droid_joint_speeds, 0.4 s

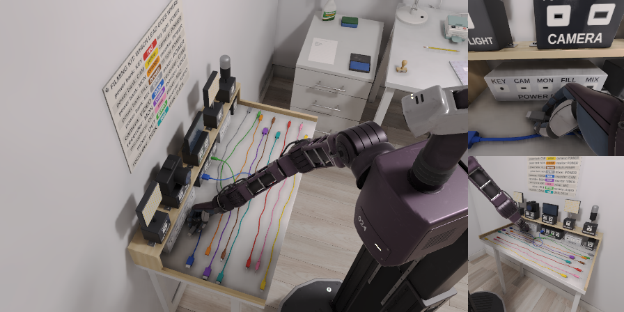R joints -4 38 -15 64 -6 -10 113, 435 -403 792, 53 37 -76, 52 -85 -5, 13, tips 13 22 105, 13 57 105, 5 37 62, -8 34 55, -18 33 50. Torso joints 823. Base. Camera 555 289 2048, -22 -58 -78, -93 36 0

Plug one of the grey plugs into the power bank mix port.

[-0.02, -0.04, 0.06, 0.01, -0.06, -0.01, -0.02, 1.00, 0.000, 0.016, 0.000, 0.000, -0.011, 0.000, 0.000, 0.000, 0.000, 0.000, 0.000, 0.000, 0.000, 0.000, 0.000, 0.000, 0.000, 0.000, 0.000]
